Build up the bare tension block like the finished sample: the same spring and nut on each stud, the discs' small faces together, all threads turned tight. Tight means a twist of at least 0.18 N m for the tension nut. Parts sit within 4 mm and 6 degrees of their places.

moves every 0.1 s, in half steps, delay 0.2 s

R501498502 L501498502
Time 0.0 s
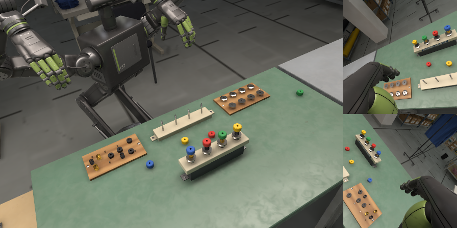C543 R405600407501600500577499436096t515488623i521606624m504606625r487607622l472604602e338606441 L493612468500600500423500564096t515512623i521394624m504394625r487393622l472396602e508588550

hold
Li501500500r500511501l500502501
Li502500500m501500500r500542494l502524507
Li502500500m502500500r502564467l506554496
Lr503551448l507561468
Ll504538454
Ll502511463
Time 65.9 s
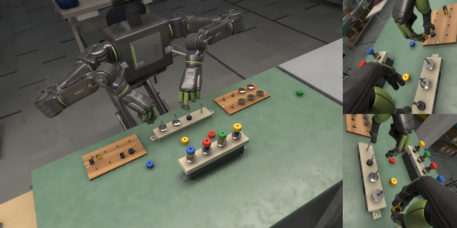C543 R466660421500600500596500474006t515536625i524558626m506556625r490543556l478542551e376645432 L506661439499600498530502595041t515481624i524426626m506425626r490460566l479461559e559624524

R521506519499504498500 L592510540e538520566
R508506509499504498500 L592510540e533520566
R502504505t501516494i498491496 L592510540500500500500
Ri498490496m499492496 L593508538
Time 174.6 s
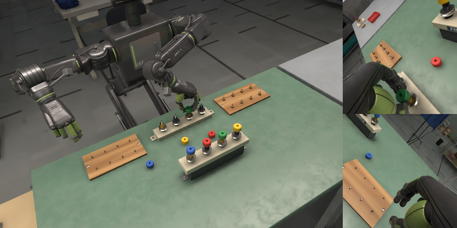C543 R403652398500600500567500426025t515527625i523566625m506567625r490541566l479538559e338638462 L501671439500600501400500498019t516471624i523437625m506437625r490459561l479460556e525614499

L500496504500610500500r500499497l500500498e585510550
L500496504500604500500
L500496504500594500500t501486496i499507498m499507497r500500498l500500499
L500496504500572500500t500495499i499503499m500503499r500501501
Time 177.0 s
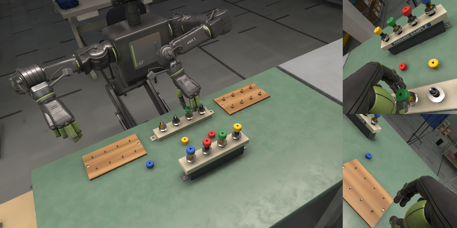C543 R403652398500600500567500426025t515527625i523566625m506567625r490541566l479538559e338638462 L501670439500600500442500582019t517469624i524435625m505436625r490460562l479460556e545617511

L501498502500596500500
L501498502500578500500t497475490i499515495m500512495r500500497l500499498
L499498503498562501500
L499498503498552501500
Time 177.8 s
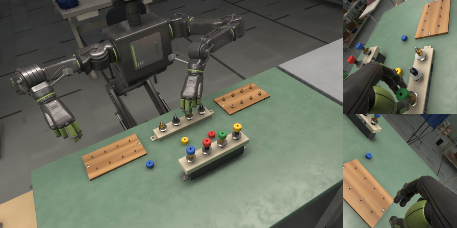C543 R403652398500600500567500426025t515527625i523566625m506567625r490541566l479538559e338638462 L501670439500600500543500590017t521468624i524435625m505438624r490459557l478459551e558629522

L497498503500518500500
L497498503500518500500
L498500505500518500500t491475490i498514496r500498499
L498500505500518500500
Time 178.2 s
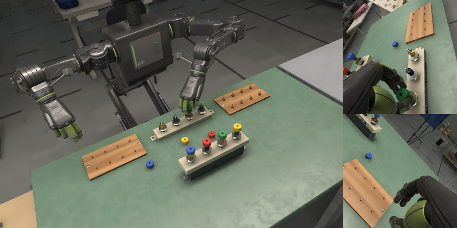C543 R403652398500600500567500426025t515527625i523566625m506567625r490541566l479538559e338638462 L501670439500600500555500583017t521469624i524435625m505438625r490458556l478459551e558631521

L498498505500518500500
L497500503502518499500t489475490
L497500503502518499500
L498500505500518500500
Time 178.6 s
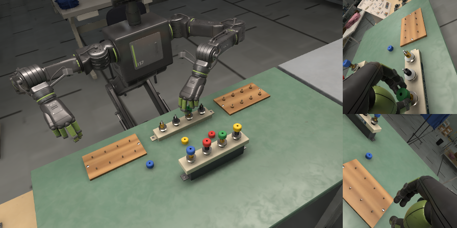C543 R403652398500600500567500426025t515527625i523566625m506567625r490541566l479538559e338638462 L501670439500600500565500576017t520469624i524435625m505438625r490457556l478459551e558633520

L500500504500516500500
L500500504500516500500t488475489
L501498502500500500500
hold
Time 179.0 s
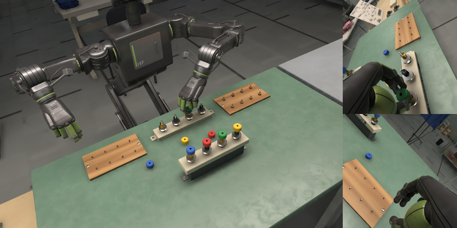C543 R403652398500600500567500426025t515527625i523566625m506567625r490541566l479538559e338638462 L501670439499600500573501569017t520469624i524435625m505437625r490457556l478459551e557635519

hold
L501498502
hold
Lt493477491i498512496m500509496
Lt494490497i499505499m500504499
L501498502500504500500t500501500i500499500m500499500
Lt500503500i500497500m500497500
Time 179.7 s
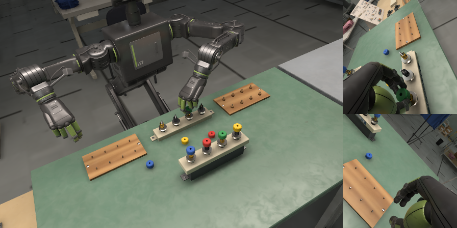C543 R403652398500600500567500426025t515527625i523566625m506567625r490541566l479538559e338638462 L501670439499600500570501571018t520469624i525435625m505437625r490457556l478459551e557634519

L500496504500500500500t499504500i500496500m500495500
L500492504t496508500i500493500m501491500r500501502l500501502
L502484504t496507500i499495500m501492500r500502506l500502505
L504468498500498500500t496505500m501496500r500501504l500501504
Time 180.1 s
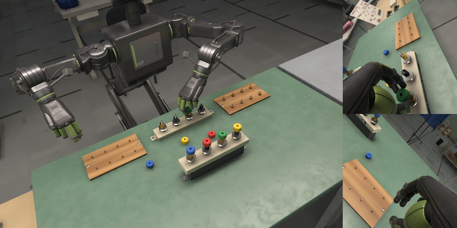C543 R403652398500600500567500426025t515527625i523566625m506567625r490541566l479538559e338638462 L501670439499600500571501571028t519474624i525430626m505432625r490457556l478459551e557634519

L508452494500496500500r500503504
L526464475500494500500r500502504l500500502
L549492452500490500500
L562518438500488500500e481508476
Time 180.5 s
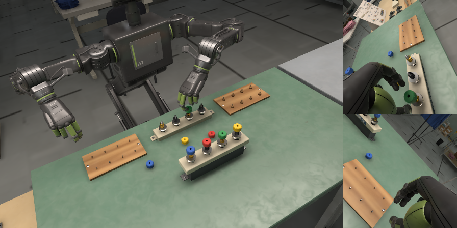C543 R403652398500600500567500426025t515527625i523566625m506567625r490541566l479538559e338638462 L504663436499600500569500573036t516479624i524427625m506428625r490460562l478460556e556631518

Re500500500 L563530435500488500500r500500502l501500502e476510471
L558540442499488498500
L547548453499488498500r500499501
L532544468499488498500r500499501l500500501
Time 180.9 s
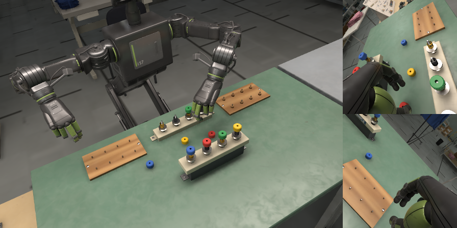C543 R403652398500600500567500426025t515527625i523566625m506567625r490541566l479538559e338638462 L517669422499600501562500579037t515479624i524427625m506428625r490461565l479460558e551634512

L516538486499490498500
L507524497497492499500
L503514501498494501500l500501501
L501506502500496500500
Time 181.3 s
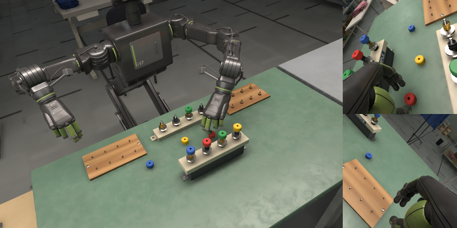C543 R403652398500600500567500426025t515527625i523566625m506567625r490541566l479538559e338638462 L521677418500600500556500583037t515479624i524427625m506428625r490460566l478460559e549638510

hold
hold
hold
hold
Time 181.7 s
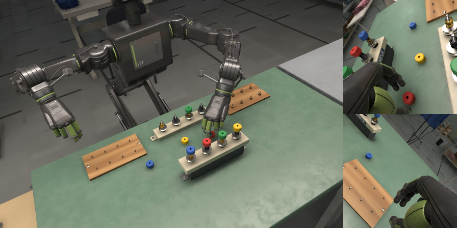C543 R403652398500600500567500426025t515527625i523566625m506567625r490541566l479538559e338638462 L521678418500600500555500584037t515479624i524427625m506428625r490460566l478461560e550639510

hold
L502504504
L501512502
L503522501
L503528501
L502524504
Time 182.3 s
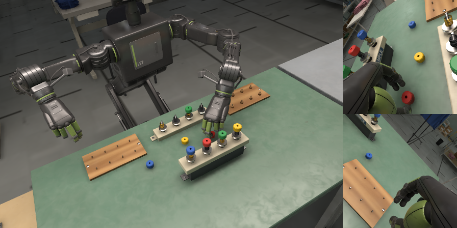C543 R403652398500600500567500426025t515527625i523566625m506567625r490541566l479538559e338638462 L521681418500600500555500584037t515479624i524427625m506428625r490460566l478461560e550640510

L500516504
L499508503
L501504502
hold
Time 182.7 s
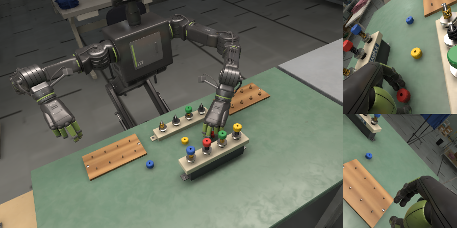C543 R403652398500600500567500426025t515527625i523566625m506567625r490541566l479538559e338638462 L522685418500600500555500584037t515479624i524427625m506428625r490460566l478461560e550643511

Lt500496500i500505500m500505500
hold
L499498503500502500500t500496500i500505500m500505500
Lt500497500i500505500m500505500
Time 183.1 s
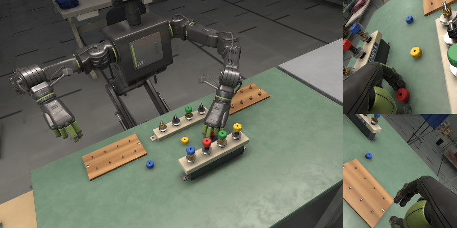C543 R403652398500600500567500426025t515527625i523566625m506567625r490541566l479538559e338638462 L522686418500600500555500584030t515476624i524431625m506431625r490460566l478461560e550643511

Lt500497500i500505500m500505500
Lt499497500i500505500m500505500
Lt499501500i500506500m500505500
Lt500497499i500502499m500501499
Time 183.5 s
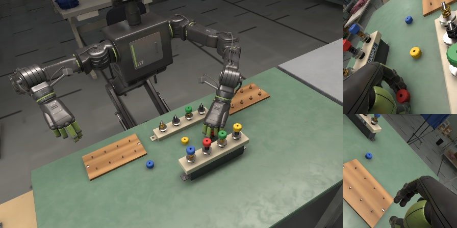C543 R403652398500600500567500426025t515527625i523566625m506567625r490541566l479538559e338638462 L521686418500600501555499583023t515474624i524436626m506436625r490460566l478461560e550643510

L501494502t501489497i499504498m500503498r500500498l501499498
L501490502t502481495i499505497m500505497r500500497
L501472502t502482495i499507498m500507497l501499497e499482498
Re499496503 L500456504498498501500i499509498r500500497e500472500
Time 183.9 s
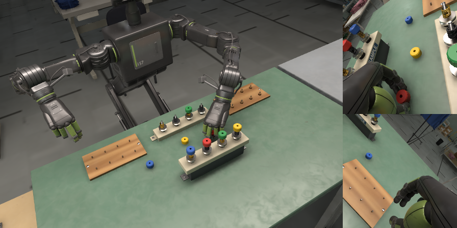C543 R403652398500600500567500426025t515527625i523566625m506567625r490541566l479538559e338638462 L521685417500600501555499583020t515472624i524437625m506437625r490460565l479460558e549642510

L496436506498494501500m499508497r500500497l500500498e502460504
L487426510500486500500i498509497r500500497l500500498e501456502
L464430518500478500500r500500497l500500498e504454509
L444448527500470500500
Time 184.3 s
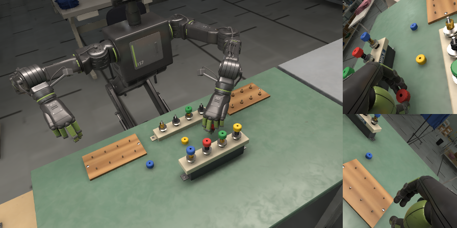C543 R403652398500600500567500426025t515527625i523566625m506567625r490541566l479538559e338637462 L520673418500600500551500586019t515472624i524437625m506438625r490460561l479460556e550635511

L432470534500466500500r500499497l500499498
L426472535500466500500
L424478536500468500500
L424480536500468500500r499499498l500499498e478452494
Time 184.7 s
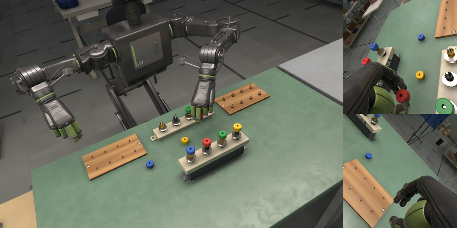C543 R403652398500600500567500426025t515527625i523566625m506567625r490541566l479538559e338638462 L506665424500600500530500595019t515472624i524437625m505438625r490459558l479459553e551625514

L429486533499466503500e472452491
L437492530501466502500
L457504521500468500500r500498499
L477512512500470500500
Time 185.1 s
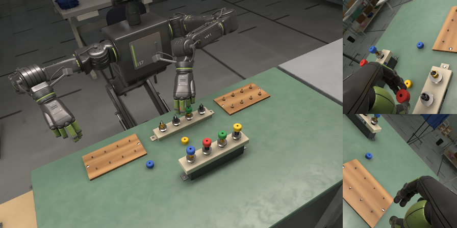C543 R403652398500600500567500426025t515527625i523566625m506567625r490541566l479538559e338638462 L490662431500600500503500600019t515472624i524437625m505438625r490458556l478458551e546616512

L492512506501478502500
L499506503501486502500
L501502502500492500500
hold
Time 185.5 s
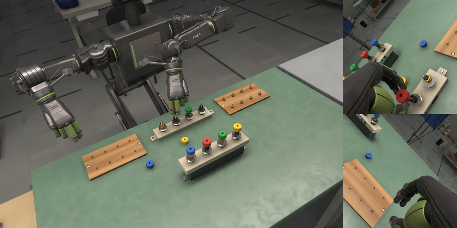C543 R403652398500600500567500426025t515527625i523566625m506567625r490541566l479538559e338638462 L488665432500600500489500599019t515472624i524437625m505438625r490457556l478458551e542614510

L499498503
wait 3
L501500502
L501502502
L501504502
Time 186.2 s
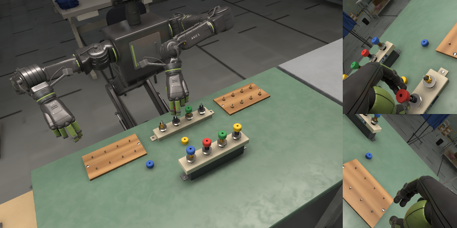C543 R403652398500600500567500426025t515527625i523566625m506567625r490541566l479538559e338638462 L488665432500600500488500599019t515472624i524437625m505438625r490457556l478458551e542614510

L499506503
L499508503
L501508502
L501508502
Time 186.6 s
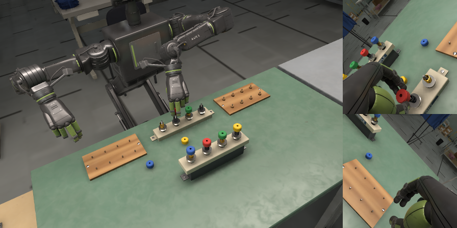C543 R403652398500600500567500426025t515527625i523566625m506567625r490541566l479538559e338638462 L487666432500600500488500599019t515472624i524437625m505438625r490457556l478458551e542615509

L502508504
L502508504
L502508504
L501506502
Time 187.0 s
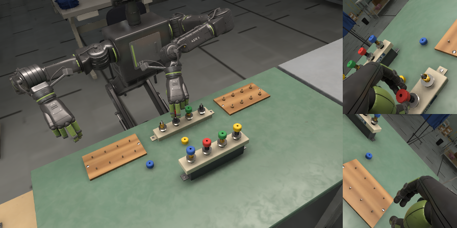C543 R403652398500600500567500426025t515527625i523566625m506567625r490541566l479538559e338638462 L488669432500600500488500599019t515472624i524437625m505438625r490457556l478458551e542616509

hold
hold
L500498504500520500500
L501498506500544500500t501483495i498510497
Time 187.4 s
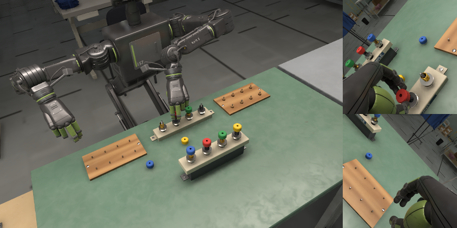C543 R403652398500600500567500426025t515527625i523566625m506567625r490541566l479538559e338638462 L488670432500600500488500599019t515472624i524437625m505438625r490457556l478458551e542616509

L501496506500566500500e529526516
L501496506500578500500i498511497
L501496506500584500500
L502496505501586502500
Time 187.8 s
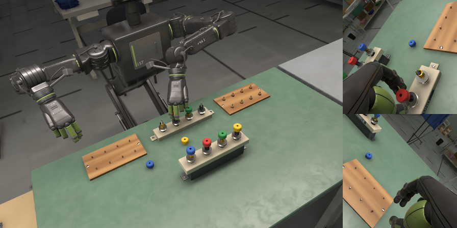C543 R403652398500600500567500426025t515527625i523566625m506567625r490541566l479538559e338638462 L488670432501600500523500597019t516471623i523436625m505437625r490457556l478458551e548622512

L502496504501588502500
L502498504500590500500
L503498503500594500500
L503496503500596500500
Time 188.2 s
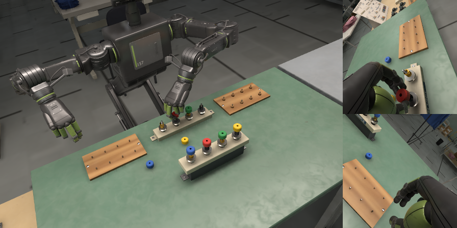C543 R403652398500600500567500426025t515527625i523566625m506567625r490541566l479538559e338638462 L488670432500600500576500565019t516471623i523436626m505437625r490457556l478458551e547634508

L503498503500596500500
L502498504502584499500t500492498i499506498m500505498e411480452
L502498504502562499500t499500500i500501500m500501500
L503496503500526500500t500502500i500498500m500498500
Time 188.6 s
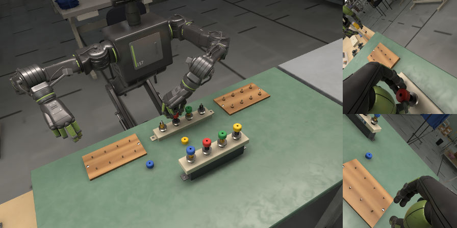C543 R403652398500600500567500426025t515527625i523566625m506567625r490541566l479538559e338638462 L487670432500600500600500494019t515471624i523436626m505437625r490457556l478458551e531635497

L503498503500486500500t500504500i500496500m500496500
L504498505499450498500t500506500i500492500m500492500r500501502l500501501
L502498504499420498500t500504500i500493499m501493499r500504504l500500503e586496552
L500498504497402499500i500496500m501495500r500501505l501502505
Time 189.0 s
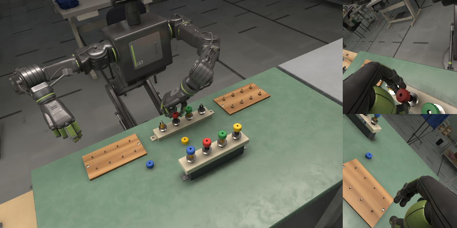C543 R403652398500600500567500426025t515527625i523566625m506567625r490541566l479538559e338637462 L488670432500600500600500499028t515475624i523431626m505432625r490457556l478458551e533635498

L498496505498400501500i500500499m501499500r500501503l500501503
L495496504499404503500i500501500r500499504l501502504e544454546
L495496504498410501500t500501501
L497498503498416501500r500499503l501501503
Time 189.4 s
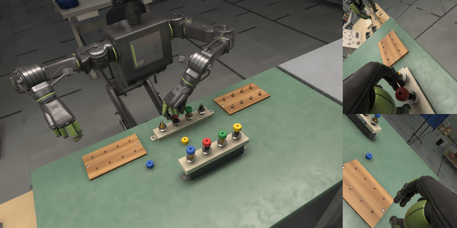C543 R403652398500600500567500426025t515527625i523566625m506567625r490541566l479538559e338637462 L488670432501600500581499558034t515477624i523428625m506428625r490459561l478460555e547629510

L499496503499418503500r500500502
L502498504499418503500l500500502
L499498503500414500500r500501501l500500501e469472483
L498496501500404500500r500501501
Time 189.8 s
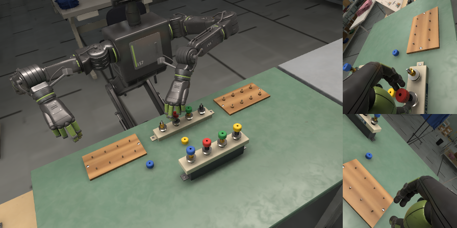C543 R403652398500600500567500426025t515527625i523566625m506567625r490541566l479538559e338638462 L488670432500600500532500595035t515478625i523428625m506428625r490459564l479461559e546616513

L498496501498398501500
L498496501498396501500
L498498501500396500500r500500501e417498451
L500496500500396500500e420532443
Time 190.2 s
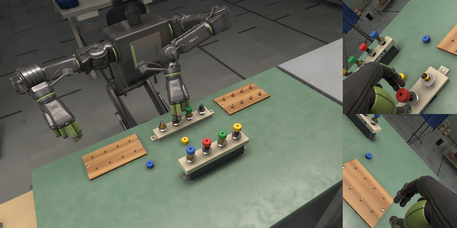C543 R403652398500600500567500426025t515527625i523566625m506567625r490541566l479538559e338638462 L487670432500600500463500593035t515478625i523428625m506428625r490460565l479461560e534611506

L499498503500398500500
L500500504503404501500
L500500504503420501500t500494500i500505500m500505500
L499500503500442500500
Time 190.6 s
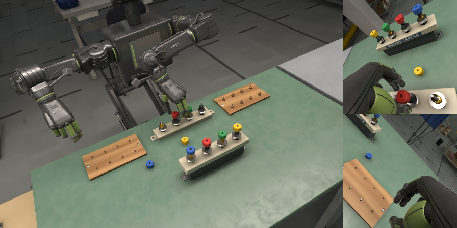C543 R403652398500600500567500426025t515527625i523566625m506567625r490541566l479538559e338637462 L487669432500600499410500543035t515478625i523428625m506428625r490460566l479461560e518616496

L500500504500464500500t500494500i500505500m500505500
L500498504500482500500t500495500i500505500m500505500
Lt500500499i500505500m500505500
Lt500499500i500501500m500501500
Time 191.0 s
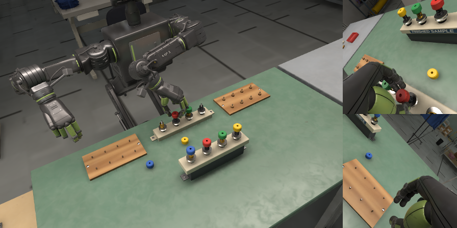C543 R403652398500600500567500426025t515527625i523566625m506567625r490541566l479538559e338637462 L487670432500600500400500506024t515472625i523433625m506433625r490460566l479461560e511619493

Lt500492498i500503499m500503499r500500499l500500499
L499498503500510500500t501483495i499506498m500506497r500500497l501500497
L499500503500528500500t502478493i499509497m499509496
L501500502500552500500t502480494r500500497
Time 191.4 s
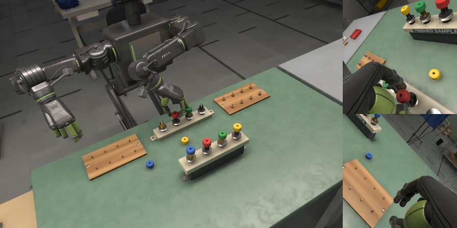C543 R403652398500600500567500426025t515527625i523566625m506567625r490541566l479538559e338637462 L487670432500600500400500505022t515471625i524435625m506435626r490460566l479461559e511619493

L503498503500580500500i499510497m500510496r500500497l501500497
L502498504501596502500
L502498504501602502500r500500497e590514535
L501498502500602500500i498510497r500500497l500500498
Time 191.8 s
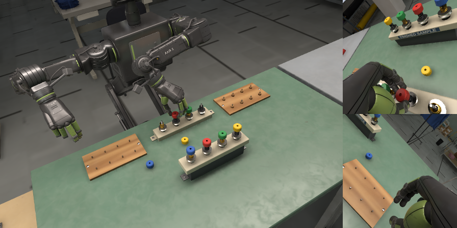C543 R403652398500600500567500426025t515527625i523566625m506567625r490541566l479538559e338637462 L487670432500600500413500549019t516470624i524435625m506436625r490460562l480461555e525617498

L501498502500602500500
L502500504500602500500r500499497l500499498
L502500504500602500500
L502500504500600500500
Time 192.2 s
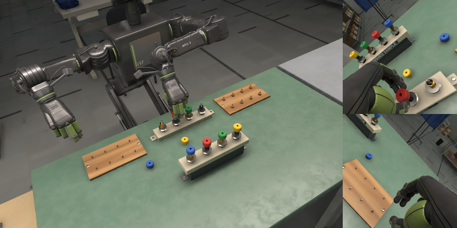C543 R403652398500600500567500426025t515527625i523566625m506567625r490541566l479538559e338638462 L487670432500600501471499596019t516470624i524436625m506436625r491460559l479461553e542623507

L501500502500596500500
L501500502500592500500r499499499l500499499
L502500504500590500500
L503500501500590500500
